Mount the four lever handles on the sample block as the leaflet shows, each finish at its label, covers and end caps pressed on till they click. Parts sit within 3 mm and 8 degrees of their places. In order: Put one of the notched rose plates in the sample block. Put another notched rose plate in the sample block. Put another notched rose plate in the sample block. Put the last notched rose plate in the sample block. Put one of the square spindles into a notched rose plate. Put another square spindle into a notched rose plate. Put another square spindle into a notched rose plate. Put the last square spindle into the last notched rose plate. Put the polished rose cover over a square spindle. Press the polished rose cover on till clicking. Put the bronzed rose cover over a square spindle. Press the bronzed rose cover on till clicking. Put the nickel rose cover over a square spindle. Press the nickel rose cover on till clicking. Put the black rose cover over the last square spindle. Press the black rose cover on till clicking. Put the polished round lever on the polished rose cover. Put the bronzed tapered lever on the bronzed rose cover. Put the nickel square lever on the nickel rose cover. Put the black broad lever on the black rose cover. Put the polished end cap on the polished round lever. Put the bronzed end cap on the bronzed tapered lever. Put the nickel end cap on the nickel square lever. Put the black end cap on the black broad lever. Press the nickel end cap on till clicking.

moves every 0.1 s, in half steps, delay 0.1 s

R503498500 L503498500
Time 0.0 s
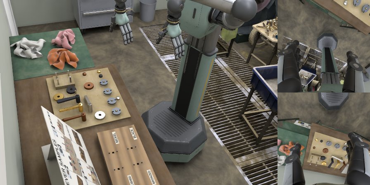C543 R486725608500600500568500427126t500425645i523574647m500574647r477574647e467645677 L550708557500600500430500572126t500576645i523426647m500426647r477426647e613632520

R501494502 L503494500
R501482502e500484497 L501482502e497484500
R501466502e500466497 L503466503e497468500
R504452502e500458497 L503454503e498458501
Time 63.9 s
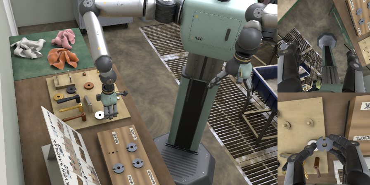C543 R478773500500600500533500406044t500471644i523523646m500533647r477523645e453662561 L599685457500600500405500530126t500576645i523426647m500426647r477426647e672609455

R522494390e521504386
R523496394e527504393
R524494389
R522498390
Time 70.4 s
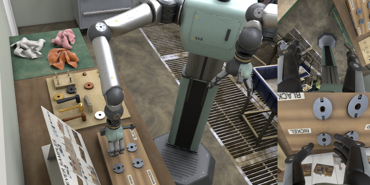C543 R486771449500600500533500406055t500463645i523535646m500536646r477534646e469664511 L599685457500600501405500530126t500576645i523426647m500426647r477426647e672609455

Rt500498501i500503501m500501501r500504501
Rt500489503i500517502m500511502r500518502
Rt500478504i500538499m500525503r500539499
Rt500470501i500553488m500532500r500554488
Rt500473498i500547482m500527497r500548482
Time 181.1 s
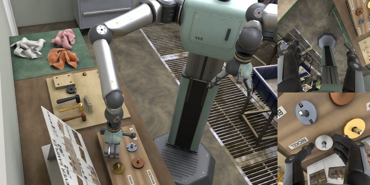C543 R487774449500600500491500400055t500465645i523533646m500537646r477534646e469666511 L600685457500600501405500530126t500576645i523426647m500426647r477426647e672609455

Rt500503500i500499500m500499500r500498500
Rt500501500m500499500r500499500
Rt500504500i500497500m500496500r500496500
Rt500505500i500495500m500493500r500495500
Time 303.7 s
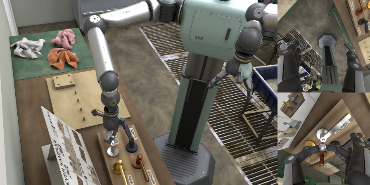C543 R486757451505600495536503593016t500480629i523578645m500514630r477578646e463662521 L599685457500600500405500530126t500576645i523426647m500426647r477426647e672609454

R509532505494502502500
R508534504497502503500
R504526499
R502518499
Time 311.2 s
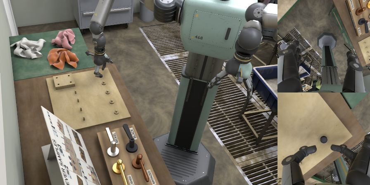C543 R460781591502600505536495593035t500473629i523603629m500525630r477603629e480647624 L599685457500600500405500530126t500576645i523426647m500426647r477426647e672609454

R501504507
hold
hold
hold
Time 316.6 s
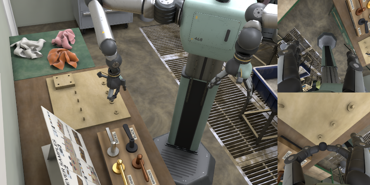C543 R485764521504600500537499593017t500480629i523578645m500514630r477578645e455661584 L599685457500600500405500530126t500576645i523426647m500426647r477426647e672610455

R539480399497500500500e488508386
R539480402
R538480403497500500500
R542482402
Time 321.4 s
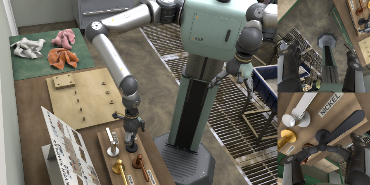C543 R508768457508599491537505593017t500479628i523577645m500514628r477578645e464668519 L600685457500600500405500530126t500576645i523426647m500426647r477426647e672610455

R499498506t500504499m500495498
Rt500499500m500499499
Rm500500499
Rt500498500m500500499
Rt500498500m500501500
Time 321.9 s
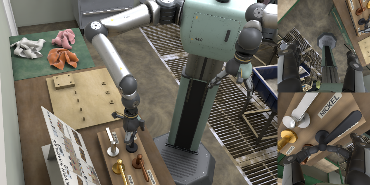C543 R508767458508599492537505593019t500478628i523577645m500515628r477578645e464668519 L600685457500600500405500530126t500576645i523426647m500426647r477426647e672610455

Rt500496500m500503500
Rt500492501i500508496m500510501r500508496
Ri500514492m500510501r500514492
Rt500497500i500514492m500507501r500517489
Rt500501500i500513492m500503501r500513491
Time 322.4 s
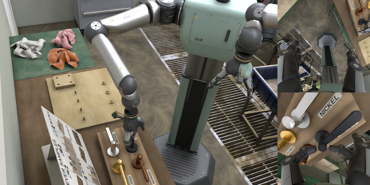C543 R508768458508599492537504593033t500472629i523584642m500522629r477585642e464668519 L599685457500600500405500530126t500576645i523426647m500426647r477426647e672610455

Ri500510493r500511492
Ri500509493m500501501r500508494
Ri500507495
hold
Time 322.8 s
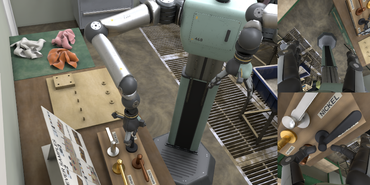C543 R508767458508599492537505593035t500472629i523598633m500525630r477601631e464668519 L600685457500600500405500530126t500576645i523426647m500426647r477426647e672610455

hold
R501486502
R504472505
R508460522501500502500
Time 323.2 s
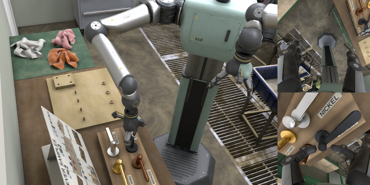C543 R508766458508599492537505593035t500473629i523603629m500525630r477602629e464667520 L599685457500600501405500530126t500576645i523426647m500426647r477426647e672610455

R514452543503500503500
R521452565504500505500e490472516
R527458581507500505500e490464516
R529464590508498507500e493460511
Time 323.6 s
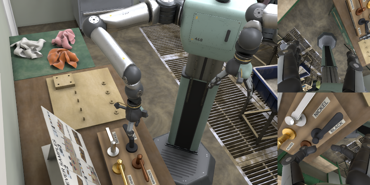C543 R510757466506600493537504593035t500473629i523602629m500525630r477602629e461663523 L599685457500600501405500530126t500576645i523426647m500426647r477426647e672610455

R529472587508498507500e498456504 Le499498498
R525482572507500505500e502466499
R519492556505500503500e503478497
R513498538e505486496
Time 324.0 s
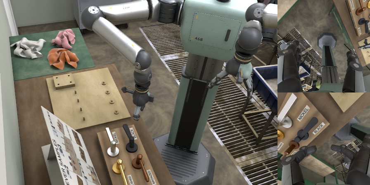C543 R516751484501600498536501593035t500473629i523602629m500525630r477602629e460654526 L600686457500600501405500530126t500576645i523426647m500426647r477426647e672610455

R507504525e505488493
R506506513501500502500e502498493
R503506507e504502492
hold
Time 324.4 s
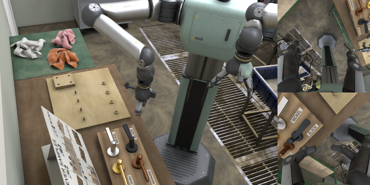C543 R518752490500600499536501593035t500473629i523602629m500525630r477602629e461652525 L599685457500600500405500530126t500576645i523426647m500426647r477426647e672609455

hold
hold
hold
R495492494500494500500
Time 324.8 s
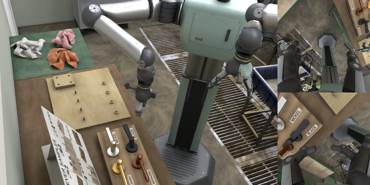C543 R518752491500600500536500593035t500473629i523602629m500525630r477602629e461652525 L600685457500600501405500530126t500576645i523426647m500426647r477426647e672609455

R487486484500486500500
R477488472498468501500
R469492461497446503500
R460496450497430503500
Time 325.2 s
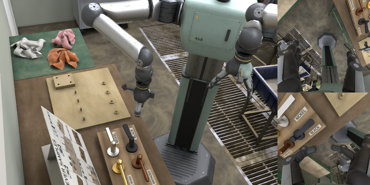C543 R515751487500600499523501597035t500473629i523602629m500525630r477602629e460651526 L600685457500600500405500530126t500576645i523426647m500426647r477426647e672609455

R455502444497420505500
R452506441495416507500e507492489
R452508441495416507500e505490491
R452510441498416507500
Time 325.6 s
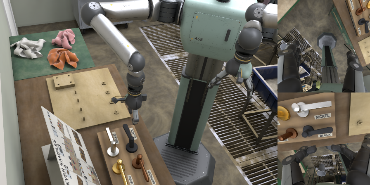C543 R505751475498600496466503594035t500473629i523602629m500525630r477602629e461649525 L599685457500600500405500530126t500576645i523426647m500426647r477426647e672609455

R452512441498416507500
R452516444496416508500
R454518442496418508500
R462518453498434510500
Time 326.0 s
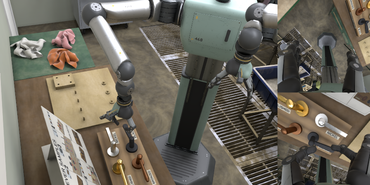C543 R494754461497600493417502556035t500473629i523602629m500525630r477602629e462649522 L599685457500600500405500530126t500576645i523426647m500426647r477426647e672610455

R471516464498448507500e514498476
R482514478498470504500
R490510488498488501500
R496508495498496501500
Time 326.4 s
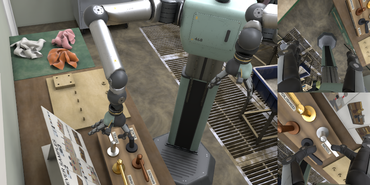C543 R487758452496599491402498520035t500473629i523602629m500525630r477602629e465649518 L599685457500600500405500530126t500576645i523426647m500426647r477426647e672610455

R499506498
hold
hold
hold
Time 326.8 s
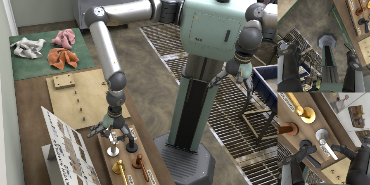C543 R486760451496599490402498518035t500473629i523602629m500525630r477602629e465650517 L599685457500600500405500530126t500576645i523426647m500426647r477426647e672610455

hold
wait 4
R502512499
R503526497
R503526497
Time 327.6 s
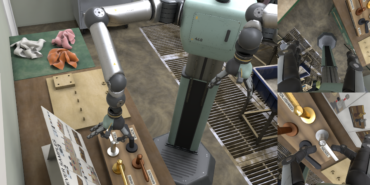C543 R486762451496599490402498518035t500473629i523602629m500525630r477602629e465651517 L599685457500600500405500530126t500576645i523426647m500426647r477426647e672610455

R502520499
R501514502
R501508502
Re503510495
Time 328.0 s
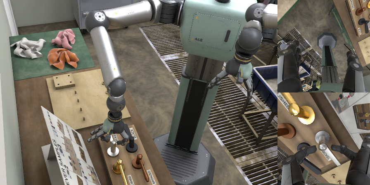C543 R486767450496599490402498518035t500473629i523602629m500525630r477602629e466653515 L599685457500600501405500530126t500576645i523426647m500426647r477426647e672610455

hold
hold
Rt500502500m500498500
Rt500505500m500495500
hold
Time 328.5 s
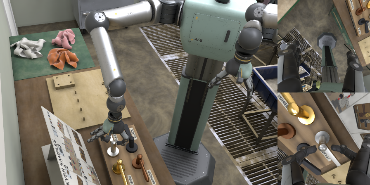C543 R486767451496599490402498518034t500473629i523602629m500525630r477602629e466654515 L599685457500600500405500530126t500576645i523426647m500426647r477426647e672610456

Rt500504500m500495500
Rt500503500m500495500
Rm500495500
Rt500503500m500495500
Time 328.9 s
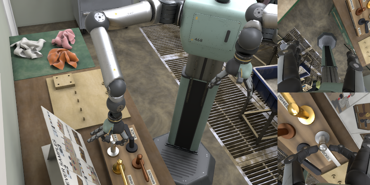C543 R486767450496599490402498518024t500478629i523602629m500519630r477602629e466654515 L599685457500600500405500530126t500576645i523426647m500426647r477426647e672610456

Rt500498500m500495500
Rt500501499m500497499
Rt500506496i500496503m500490494r500498502
Rt500512494i500494505m500485490r500494505
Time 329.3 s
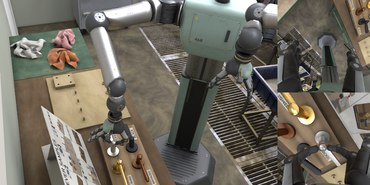C543 R486767451496599490402498518020t500478629i523602629m500515631r477602629e466654515 L599685457500600500405500530126t500576645i523426647m500426647r477426647e672610456

Rt500513493i500494505m500483489r500492506
Rt500513494i500494505m500482490r500493506
Ri500494505r500494505
Ri500493505r500493504
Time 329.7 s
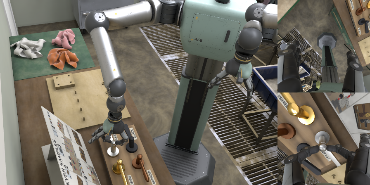C543 R486767450496599490402498518017t500480628i523596635m500514630r477595635e466654515 L599685457500600501405500530126t500576645i523426647m500426647r477426647e672610456

Ri500493504m500481489
hold
Ri500495503r500502499
R501496502i500493504
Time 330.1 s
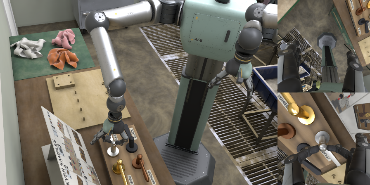C543 R486767451496599490402498518017t500480629i523587640m500514630r477585643e466654515 L599685457500600500405500530126t500576645i523426647m500426647r477426647e672610456

R501492502
R503490503
R503488503
Ri500498501m500481488
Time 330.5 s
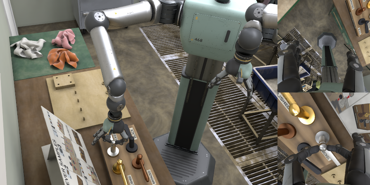C543 R486766451496599490402498518017t500480629i523581644m500514630r477588640e466654515 L599685457500600501405500530126t500576645i523426647m500426647r477426647e672610456

R501496502
hold
hold
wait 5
R501490502e505490493 Le497494493
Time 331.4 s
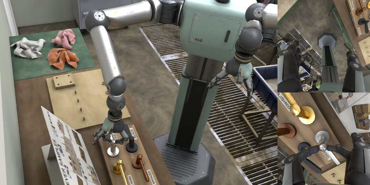C543 R486765451496599490402498518017t500480629i523580645m500514630r477589640e466653516 L599685457500600500405500530126t500576645i523426647m500426647r477426647e672610456

R501482504
R501478504
R501480504
R501484502
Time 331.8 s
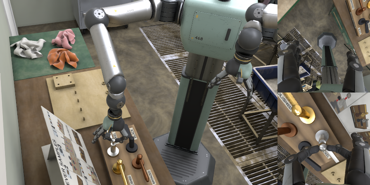C543 R486763451496599490402498518017t500480629i523580645m500514630r477589640e465651516 L600686457501600501405500530126t500576645i523426647m500426647r477426647e672609455

R503494503
hold
hold
hold
hold
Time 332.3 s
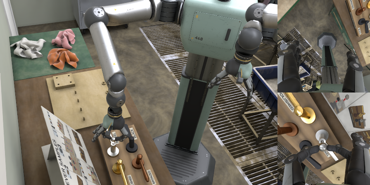C543 R486761451496599490402498518017t500480629i523580645m500514630r477589640e465650517 L599685457500600500405500530126t500576645i523426647m500426647r477426647e672609455

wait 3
R503504500505500506500
R504508499508502509500
R504514499506502508500
R503518500503500503500
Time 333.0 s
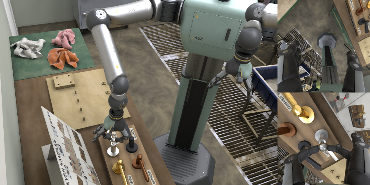C543 R486762451492599494402493519017t500480629i523580645m500514630r477589640e467651513 L599685457500600500405500530126t500576645i523426647m500426647r477426647e672609455

R501516502
R501512502
R501508502
R501504502
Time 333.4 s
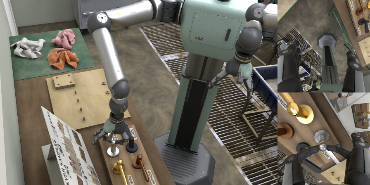C543 R486766451491599494402492518017t500480629i523580645m500514630r477589640e469653511 L599685457500600500405500530126t500576645i523426647m500426647r477426647e672609455

R502500499
hold
R501498502
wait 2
R501502502
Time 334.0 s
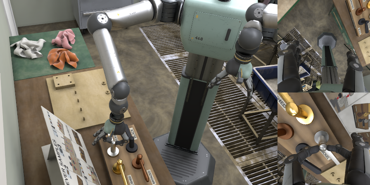C543 R486767450491599494402492518017t500480629i523580645m500514630r477589640e469653511 L600685457500600500405500530126t500576645i523426647m500426647r477426647e672609455

R503508500
R503514500
R501518502e505522493
R500518503
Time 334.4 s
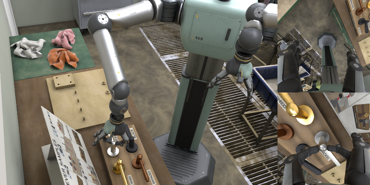C543 R486767450491599494402492518017t500480628i523580645m500515630r477589640e469654510 L600685457500600500405500530126t500576645i523426647m500426647r477426647e672609455

hold
hold
Rt500510497i500499500
hold
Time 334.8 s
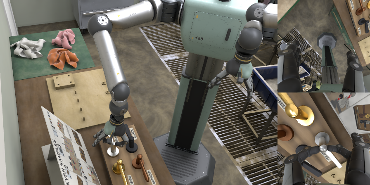C543 R486768449491599494402492518016t500481627i523580645m500515629r477589640e469655510 L600685457500600500405500530126t500576645i523426647m500426647r477426647e672609455

hold
R501516507
R499518506
Rt500511496i500499500m500480490
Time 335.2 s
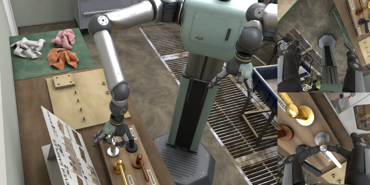C543 R486768449491599494402492518016t500481626i523578645m500515629r477589640e469655510 L600685457500600500405500530126t500576645i523426647m500426647r477426647e672609455

R501518507
hold
hold
R501508507
R499500508
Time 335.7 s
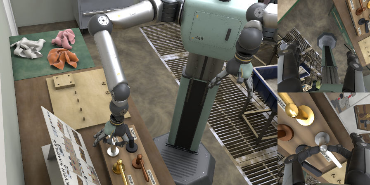C543 R486768449491599494402492518016t500482626i523577645m500516629r477589640e469655510 L600685457500600500405500530126t500576645i523426647m500426647r477426647e672609455

R499496506
R499492506
R501488504
R503488503
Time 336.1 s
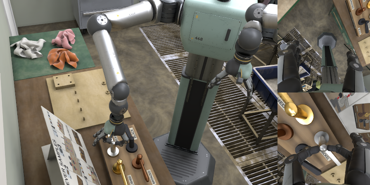C543 R486767450491599494402492518016t500481628i523577645m500515630r477589640e468655511 L599685457500600501405500530126t500576645i523426647m500426647r477426647e672609455

R503492503
hold
hold
hold
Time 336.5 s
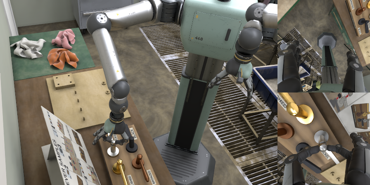C543 R486766451491599494402492518016t500481628i523577645m500514630r477589640e468654512 L600685457500600500405500530126t500576645i523426647m500426647r477426647e672609455

R503490503
R503484503
R503482503
R501486504
R501496502
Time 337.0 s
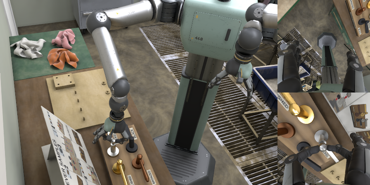C543 R486764451491599494402492518016t500481628i523577645m500514630r477589640e468653512 L599685457500600500405500530126t500576645i523426647m500426647r477426647e672609455

R501506502
R503512500
R502514499
R502512499
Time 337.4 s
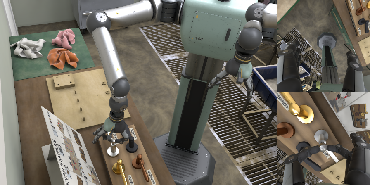C543 R486765451491599494402492518016t500481628i523577645m500514630r477589640e468653512 L599685457500600500405500530126t500576645i523426647m500426647r477426647e672609455

R501510502
R503508503
R504508502
R503510500
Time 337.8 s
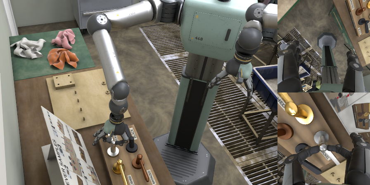C543 R486767450491599494402492518016t500481628i523577645m500515630r477589640e468655511 L599685457500600500405500530126t500576645i523426647m500426647r477426647e672609455

R503514500
R501518502
R501520502
hold
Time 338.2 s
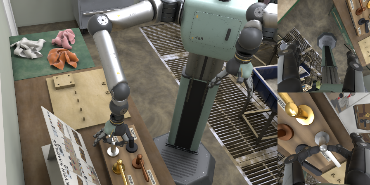C543 R486768450491599494402492518016t500481627i523577645m500515630r477589640e469655511 L600685458500600500405500530126t500576645i523426647m500426647r477426647e672609455

R499518506
hold
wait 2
R499512506
R498506507
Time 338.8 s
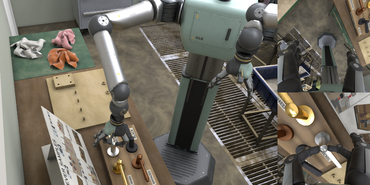C543 R486768450491599494402492518016t500482626i523577645m500516629r477589640e469656510 L600685457500600500405500530126t500576645i523426647m500426647r477426647e672609455

R498502507
R499498506
R501498504
hold
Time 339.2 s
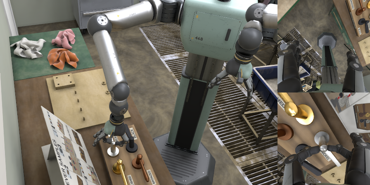C543 R486768450491599494402492518016t500482627i523577645m500515630r477589640e469655511 L600685457500600501405500530126t500576645i523426647m500426647r477426647e672609455

hold
R503498503
hold
R501498502
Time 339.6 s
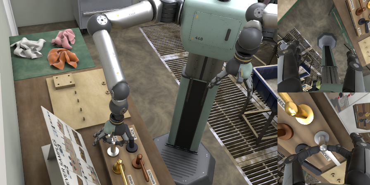C543 R486768450491599494402492518016t500481627i523577645m500515630r477589640e468655511 L600685457500600500405500530126t500576645i523426647m500426647r477426647e672609455

hold
hold
R503496503
hold
